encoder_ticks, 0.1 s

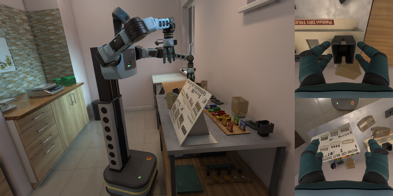R joints 117 20 -90 94 116 -97 -14, 411 -18 410, 0 0 -100, 0 100 0, 112, tips 19 -66 131, 19 66 131, -19 66 131, -19 -66 131. L joints 86 66 -103 60 -83 73 103, 505 538 150, 2 1 -100, -33 94 0, 62, tips 19 39 130, 19 -39 131, -19 -39 131, -19 39 131. Torso joints 756. Base. Camera 627 -1050 494, -34 89 -30, 94 33 -9
3374,2278,1022,3122,3363,946,1886,112,19,-66,131,19,66,131,-19,66,131,-19,-66,131,3025,2795,880,2729,1100,2884,3217,62,19,39,130,19,-39,131,-19,-39,131,-19,39,131,756,0,0,2048

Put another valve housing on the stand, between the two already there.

3374,2278,1022,3122,3363,946,1886,112,19,-66,131,19,66,131,-19,66,131,-19,-66,131,3035,2798,882,2733,1097,2894,3219,62,19,39,130,19,-40,131,-19,-39,131,-19,39,131,756,0,0,2048
